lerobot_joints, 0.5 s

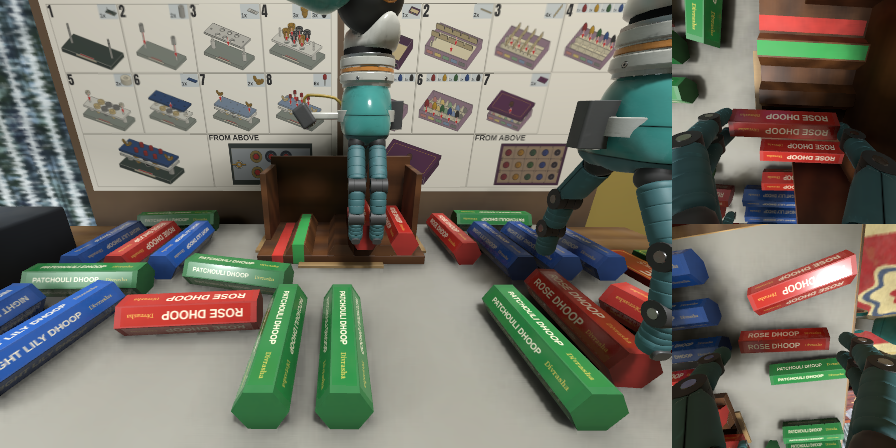R joints 119 77 -104 126 -86 67 76, 406 -211 68, 0 0 -100, -100 8 0, 119, tips 0 -69 146, 12 68 147, -12 68 147. L joints 117 26 -92 64 -76 78 60, 561 -33 72, 0 0 -100, 100 -1 0, 110, tips 0 64 146, 12 -63 147, -12 -63 147. Torso joints 421. Base. Head 0 21. Camera 194 0 193, 94 0 -35, 0 -100 0
{"right_j1.pos": 118.8, "right_j2.pos": 76.6, "right_j3.pos": -104.0, "right_j4.pos": 126.1, "right_j5.pos": -85.7, "right_j6.pos": 66.8, "right_j7.pos": 75.6, "right_grip.pos": 95, "right_thumb_x.pos": 0.0, "right_thumb_y.pos": -68.8, "right_thumb_z.pos": 145.7, "right_index_x.pos": 11.5, "right_index_y.pos": 67.6, "right_index_z.pos": 146.8, "right_middle_x.pos": -11.5, "right_middle_y.pos": 67.7, "right_middle_z.pos": 146.8, "left_j1.pos": 117.5, "left_j2.pos": 25.7, "left_j3.pos": -92.3, "left_j4.pos": 63.9, "left_j5.pos": -75.7, "left_j6.pos": 77.9, "left_j7.pos": 60.4, "left_grip.pos": 87, "left_thumb_x.pos": 0.0, "left_thumb_y.pos": 64.1, "left_thumb_z.pos": 146.2, "left_index_x.pos": 11.5, "left_index_y.pos": -62.8, "left_index_z.pos": 147.3, "left_middle_x.pos": -11.5, "left_middle_y.pos": -62.6, "left_middle_z.pos": 147.2, "t1.pos": 421.1, "forward.pos": 0.0, "left.pos": 0.0, "turn_left.pos": 0.0, "pan.pos": 0.1, "tilt.pos": 20.7}

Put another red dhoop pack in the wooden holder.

{"right_j1.pos": 115.4, "right_j2.pos": 74.8, "right_j3.pos": -105.0, "right_j4.pos": 125.4, "right_j5.pos": -89.8, "right_j6.pos": 64.3, "right_j7.pos": 77.2, "right_grip.pos": 87, "right_thumb_x.pos": 0.0, "right_thumb_y.pos": -61.3, "right_thumb_z.pos": 145.7, "right_index_x.pos": 11.5, "right_index_y.pos": 60.1, "right_index_z.pos": 146.8, "right_middle_x.pos": -11.5, "right_middle_y.pos": 60.2, "right_middle_z.pos": 146.9, "left_j1.pos": 115.8, "left_j2.pos": 25.2, "left_j3.pos": -92.9, "left_j4.pos": 63.9, "left_j5.pos": -76.9, "left_j6.pos": 75.9, "left_j7.pos": 60.2, "left_grip.pos": 75, "left_thumb_x.pos": 0.0, "left_thumb_y.pos": 58.6, "left_thumb_z.pos": 146.7, "left_index_x.pos": 11.5, "left_index_y.pos": -58.3, "left_index_z.pos": 147.8, "left_middle_x.pos": -11.5, "left_middle_y.pos": -58.1, "left_middle_z.pos": 147.7, "t1.pos": 421.1, "forward.pos": -0.2, "left.pos": 0.0, "turn_left.pos": 0.0, "pan.pos": 0.0, "tilt.pos": 20.5}
